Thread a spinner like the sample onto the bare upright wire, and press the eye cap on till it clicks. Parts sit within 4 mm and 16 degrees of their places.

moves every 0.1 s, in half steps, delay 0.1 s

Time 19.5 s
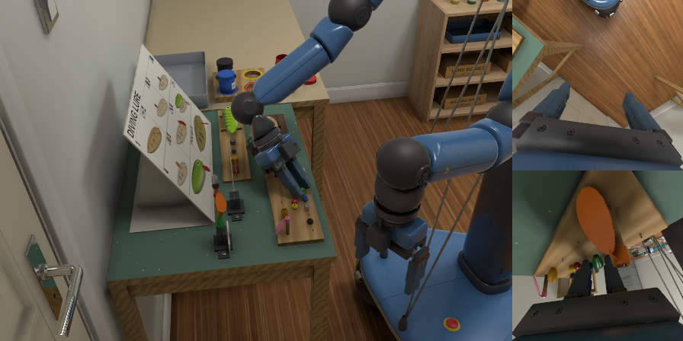C538 R514695478552577462559500580026e543608533 L543671395500600500565500424094e605630443

hold
hold
hold
hold
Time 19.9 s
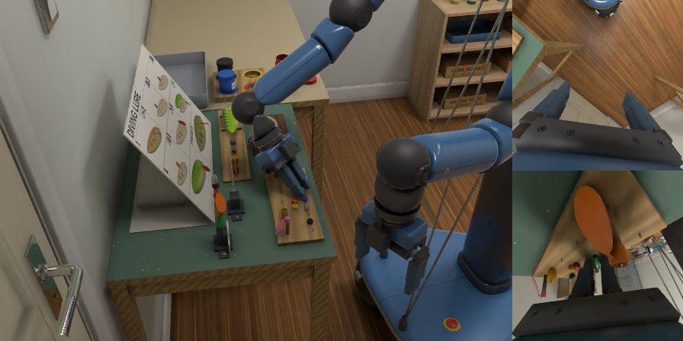C538 R514695478552577462559500580017e544609534 L543671395500600500565500424094e605630443

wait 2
R498484499
R498464499
R497444501504498506500
R496430503508494511500
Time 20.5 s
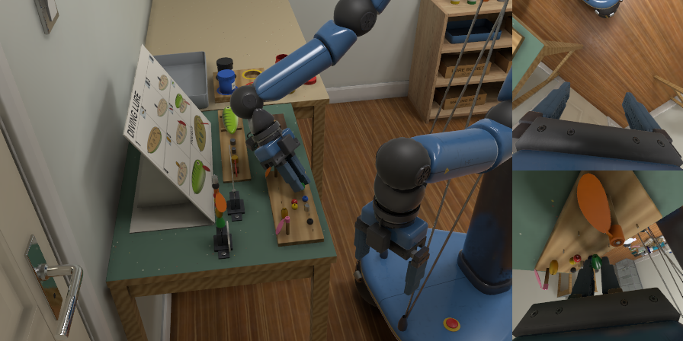C538 R513690478551577462559500581017e547612535 L543671395500600500565500424094e605630443

R489436504516488521500
R477456502525482539500
R466468501530478548500
R463474502529478553500
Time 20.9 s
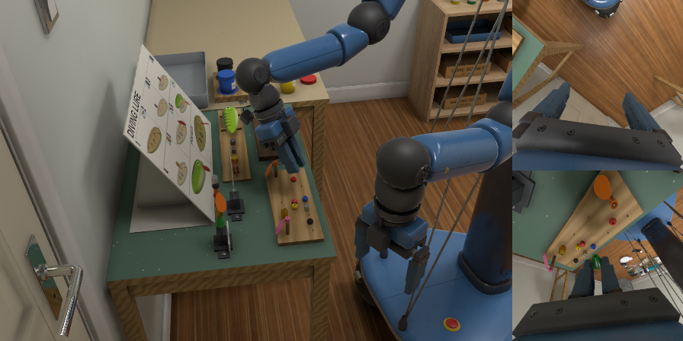C538 R509678479534592479550501586017e555618536 L543671395500600500565500424094e605630443

R462474499527478554500
R462474499524476555500
R462472499521476557500
R462470499520476559500
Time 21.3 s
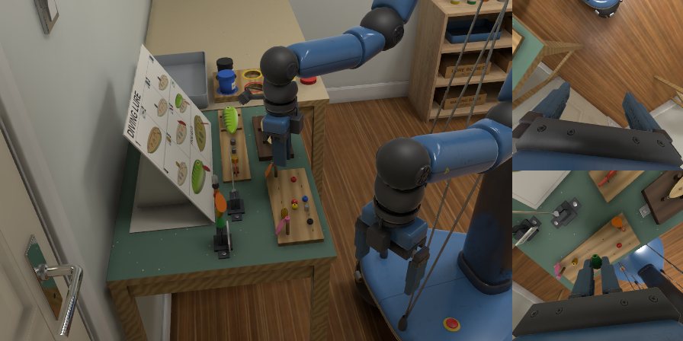C538 R501672478495600501534500594017e562620531 L543671395500600500565500424094e605630443

R462468496518478558500
R461466494513478558500
R461464494511476559500
R463464493510476561500
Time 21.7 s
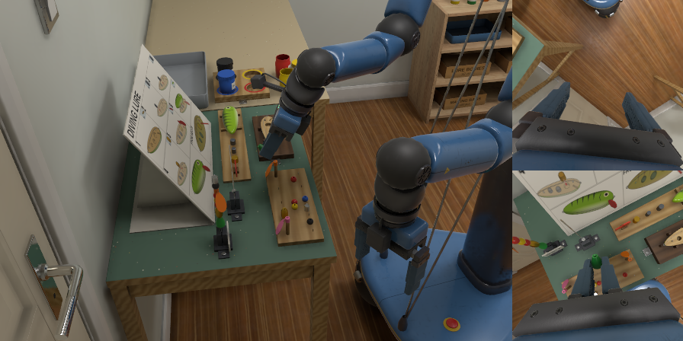C538 R492664477451587508517500599017e571624532 L543671395500600500565500424094e605630443

R464462491505478561500
R464460491503478562500
R459462488499478560500
R452470485497480555500
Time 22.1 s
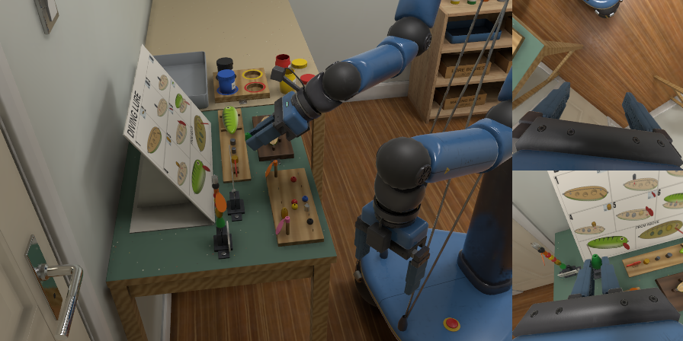C538 R484656475416555499499500600017e580629539 L543671395500600500565500424094e605630443

R452484485498486539500
R458500486499492520500
R472504493
R489502499
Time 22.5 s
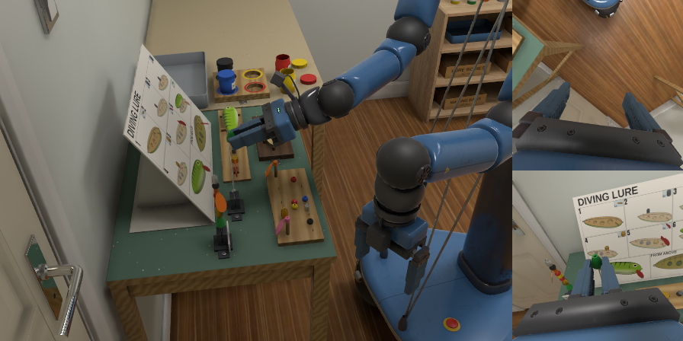C538 R474653472406533490490500599017e580630540 L543671395500600500565500424094e605630443

hold
R502500501
hold
R500504500499500502500
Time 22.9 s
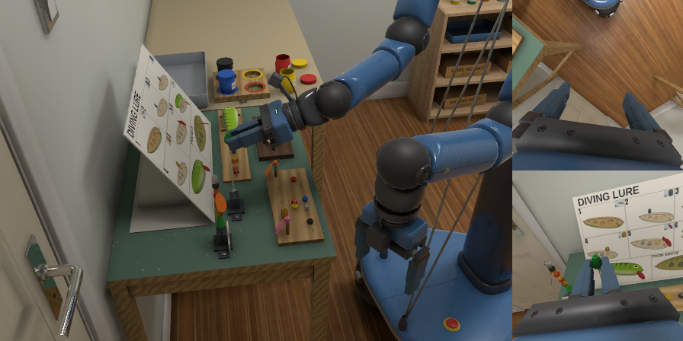C538 R474653472406533490490500599017e579629539 L543671395500600500565500424094e605630443

R500508500
R502510501
R502510501
R500516500
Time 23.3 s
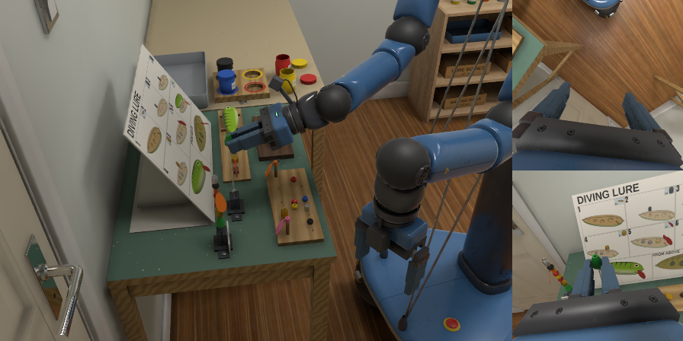C538 R474655472406532490490500599017e579629540 L543671395500600500565500424094e605630443

R500524500
R500534500
R500546500
R500556500
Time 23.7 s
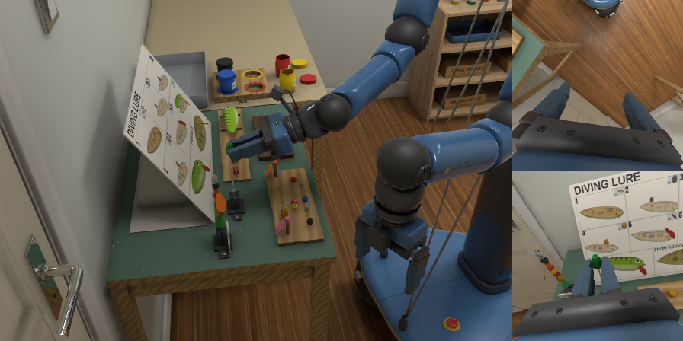C538 R473662472406532490490500599017e579629539 L543671395500600500565500424094e605630443

R500562500
R500564500
R500562500
R500558500
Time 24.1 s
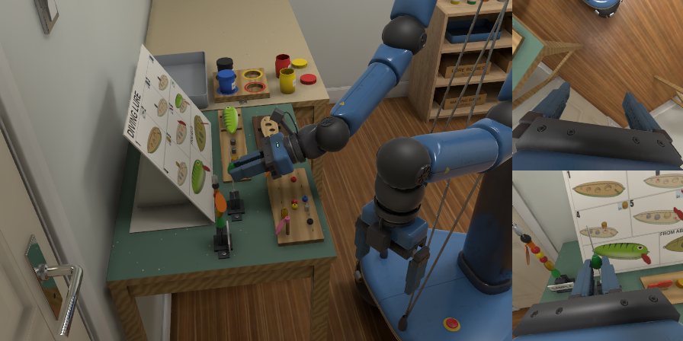C538 R473676472406532490490500599017e576627536 L543671395500600500565500424094e605630443

R500552500
R502538501
R502522501499500497511
R500510500
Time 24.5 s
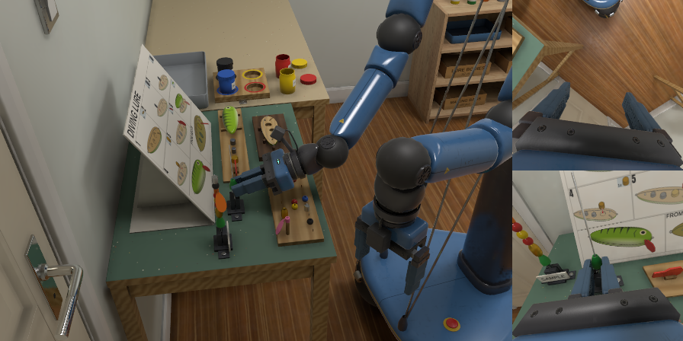C538 R474686472406532490490500599017e572624530 L543671395500600500565500424094e605630443

R500504500500500500500
hold
hold
hold
R515490501
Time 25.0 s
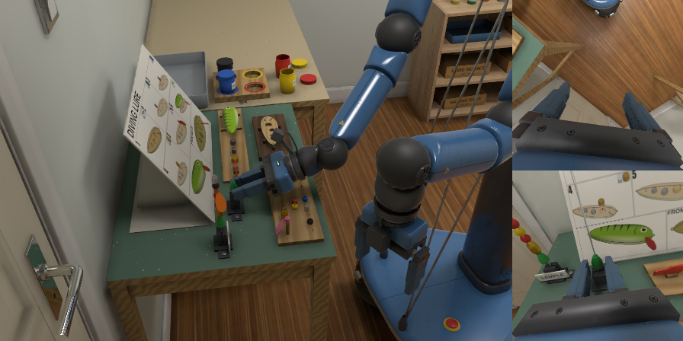C538 R474687472406533490490500599028e571623529 L543671395500600500565500424094e605630443

R534478504
R555468503501500494500
R563464500502500487500
R551480492502500479500
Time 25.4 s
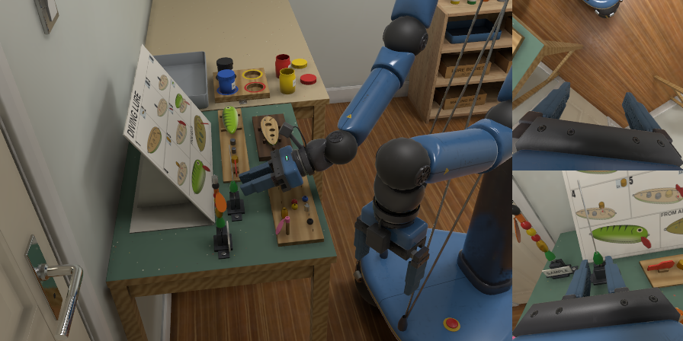C538 R480682472407535490490500599028e578628536 L543671395500600500565500424094e605630443

R531498482504500470497
R521506475505500467500
R521508475504500466500
R525506477502500465500
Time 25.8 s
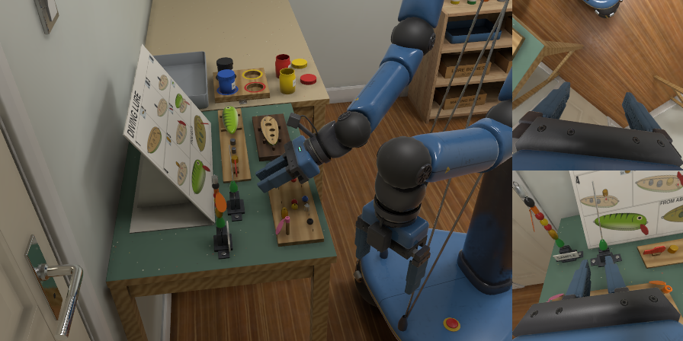C538 R489680469416553491490500599028e582630538 L544671395500600500565500424094e605630443

R525504477504500466500
R526504479504500464500
R526504479504500464500
R524506479504500466500
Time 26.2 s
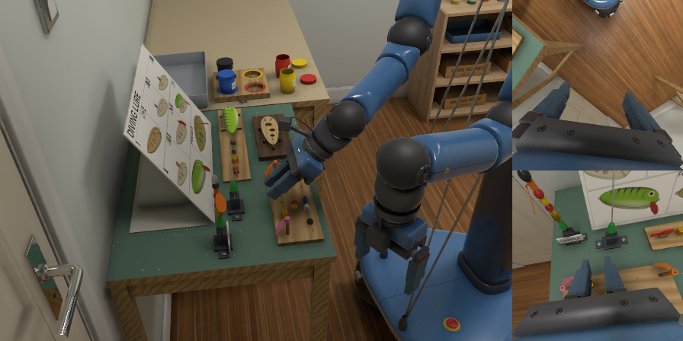C538 R495682464433574493490500599025e579627533 L543671395500600500565500424094e605630443

R524508479503500468500
R516518486503500477500
R508528493502500487500
R505522498
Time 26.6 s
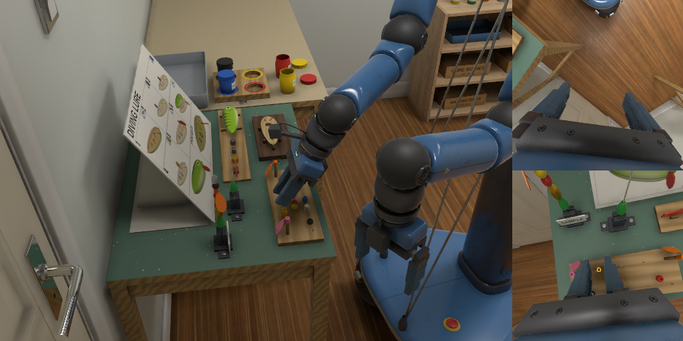C538 R500684459451587495489500599025e574623527 L543671395500600500565500424094e605630443

R503510499
hold
hold
hold
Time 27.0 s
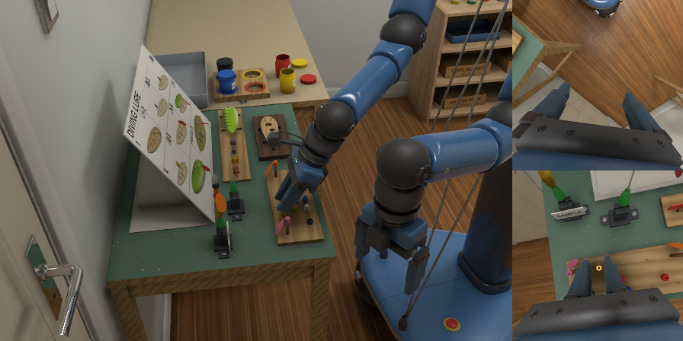C538 R500688459453588495489500599025e573623526 L543671395500600500565500424094e605630443

R499506502
R499514502
R500522500
R500528500
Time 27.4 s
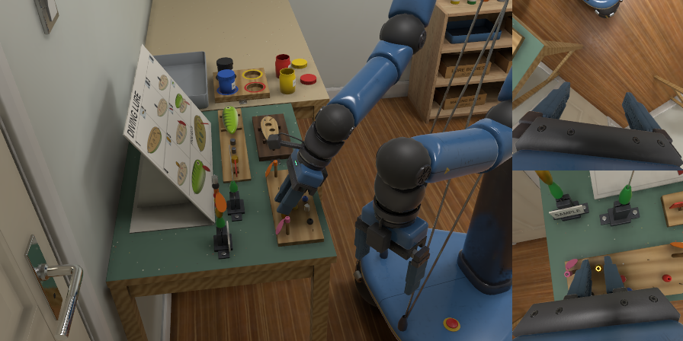C538 R500690459453588495489500599025e573622526 L543671395500600500565500424094e605630443

R500524500
R500516500
R501508498498500499500
hold
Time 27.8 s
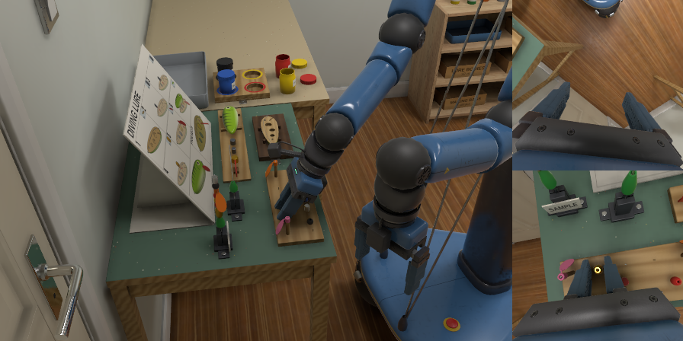C538 R500695459453588495489500599025e572621525 L543671395500600500565500424094e605630443

hold
R499498502500500500487
hold
R500500500
hold
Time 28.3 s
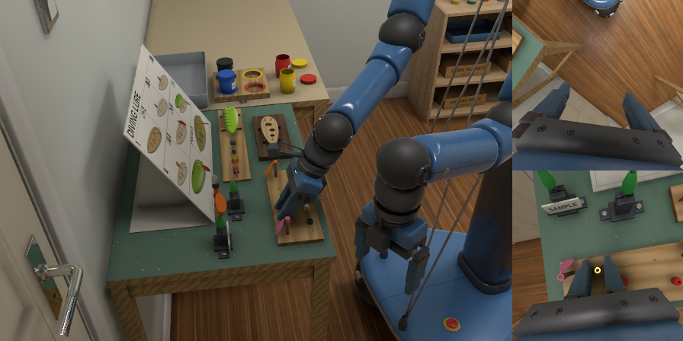C538 R500695459453588495489500599025e572622525 L543671395500600500565500424094e605630443

hold
hold
hold
hold
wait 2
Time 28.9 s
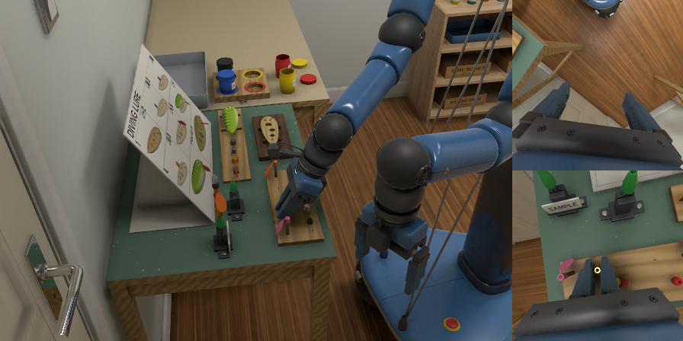C538 R500695459453588495489500599016e572621525 L543671395500600500565500424094e605630443

hold
R502500501500500500496
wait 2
R500486500
R500466500
R496440503
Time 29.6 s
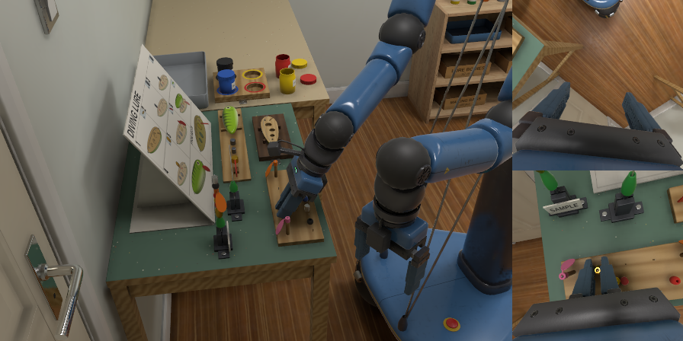C538 R500693459453588495489500599015e572622526 L543671395500600500565500424094e605630443

R491422504
R479414512
R464414518
R453418521
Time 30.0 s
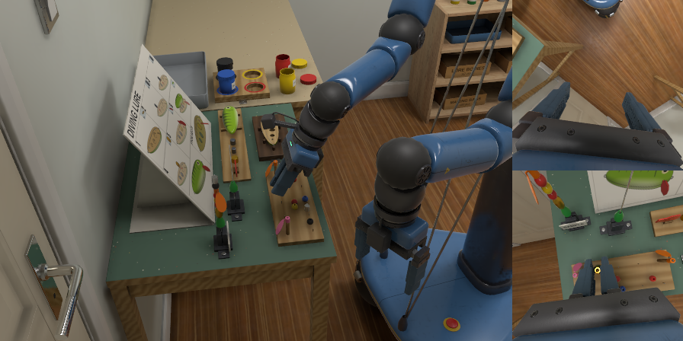C538 R497675461453588495489501599015e573623528 L544671395500600500565500424094e605630443

R449420521
R448422523
R445424524
R441438529
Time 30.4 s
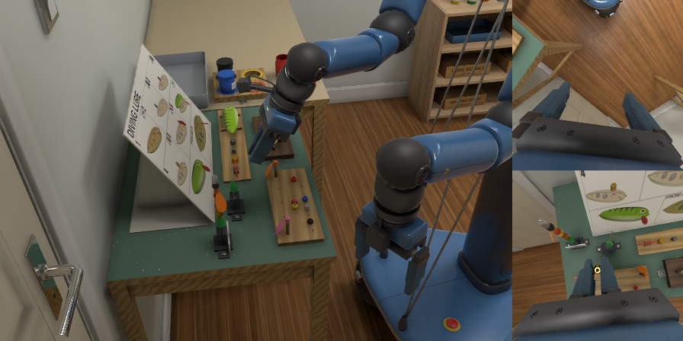C538 R485658466454588495489501599015e567621527 L543671395500600500565500424094e605630443

R436456529
R448480523
R466498514
R483502507
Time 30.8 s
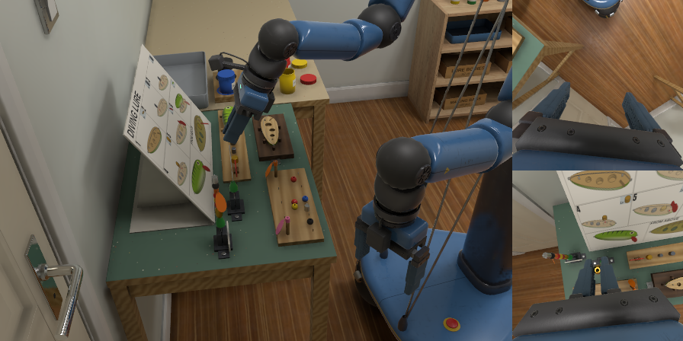C538 R473650471454589495489500599015e559616527 L543671395500600500565500424094e605630443

hold
hold
hold
hold
